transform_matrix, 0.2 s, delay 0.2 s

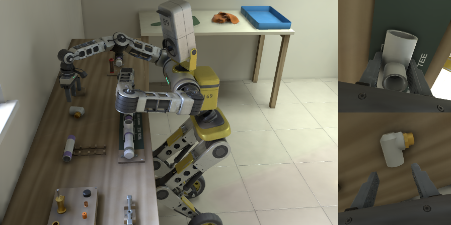R 575 -85 102, 0 0 -100, 31 95 0, 55. L 307 -2 33, 0 0 -100, -99 10 0, 40. Base. Camera 427 1507 953, -18 -83 -52, -98 20 2
right matrix: -0.952 0.307 0.003 0.575 0.307 0.952 0.002 -0.085 -0.003 0.003 -1.000 0.102; gripper: 0.055
left matrix: -0.100 -0.995 0.003 0.307 -0.995 0.100 0.001 -0.002 -0.001 -0.003 -1.000 0.033; gripper: 0.040
base: 0.000 0.000 0.000

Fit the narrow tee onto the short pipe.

right matrix: -0.952 0.306 0.004 0.575 0.306 0.952 0.002 -0.085 -0.003 0.004 -1.000 0.102
left matrix: -0.100 -0.995 0.000 0.309 -0.995 0.100 0.008 0.025 -0.008 0.001 -1.000 0.033; gripper: 0.030
